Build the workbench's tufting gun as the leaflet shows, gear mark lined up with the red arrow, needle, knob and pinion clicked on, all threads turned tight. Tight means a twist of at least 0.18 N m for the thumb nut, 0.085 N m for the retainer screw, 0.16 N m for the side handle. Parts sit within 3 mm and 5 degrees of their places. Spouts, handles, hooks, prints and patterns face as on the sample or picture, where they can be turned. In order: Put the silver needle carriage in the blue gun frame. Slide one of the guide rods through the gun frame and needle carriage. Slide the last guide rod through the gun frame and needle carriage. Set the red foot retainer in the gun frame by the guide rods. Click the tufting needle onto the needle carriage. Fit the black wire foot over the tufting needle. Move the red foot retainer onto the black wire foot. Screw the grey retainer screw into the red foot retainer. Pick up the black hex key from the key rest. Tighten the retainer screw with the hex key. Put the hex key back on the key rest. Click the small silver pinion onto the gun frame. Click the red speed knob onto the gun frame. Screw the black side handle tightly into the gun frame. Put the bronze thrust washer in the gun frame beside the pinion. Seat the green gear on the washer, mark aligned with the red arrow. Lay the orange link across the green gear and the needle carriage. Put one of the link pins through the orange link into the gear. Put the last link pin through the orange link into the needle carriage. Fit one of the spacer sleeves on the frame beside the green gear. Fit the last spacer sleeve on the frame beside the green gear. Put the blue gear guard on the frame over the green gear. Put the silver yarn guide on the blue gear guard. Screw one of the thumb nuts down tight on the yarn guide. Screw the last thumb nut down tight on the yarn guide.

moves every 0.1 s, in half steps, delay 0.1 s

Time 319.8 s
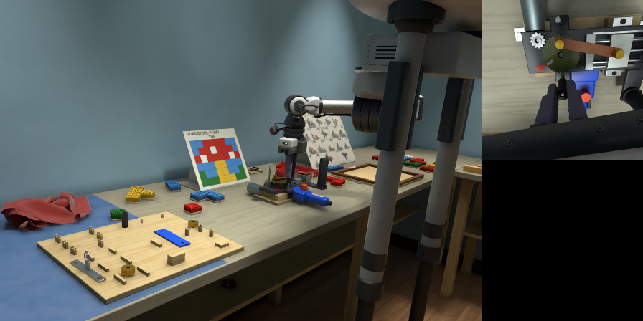C512 R546581570500600500554500584014e637516574

R500526500
R500518500
R500508500
hold
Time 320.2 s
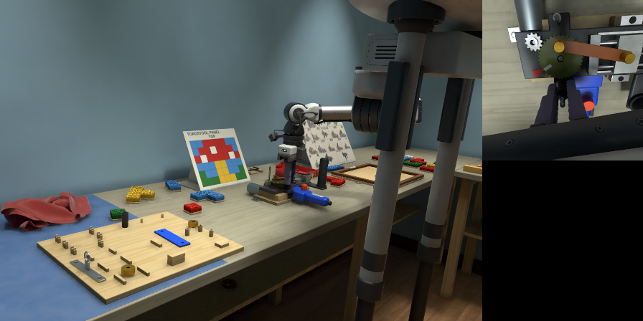C512 R546586570500600500554500584014e637519574

hold
R500500500498500500510
R500500500498500500509
hold
hold
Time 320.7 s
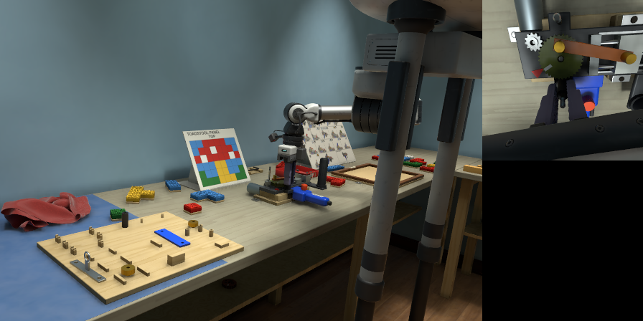C512 R546586570500600499554501584015e636519574

hold
hold
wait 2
R500480500
R500456500
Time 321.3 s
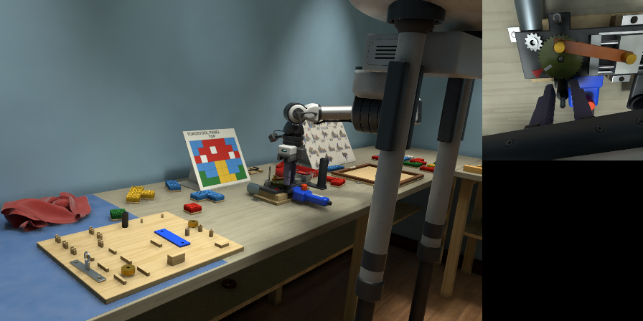C512 R546585570500600499554501584023e636519574

R500426500
R497410497e500462500
R488412489e482460506
R474428480500500498507e468464518
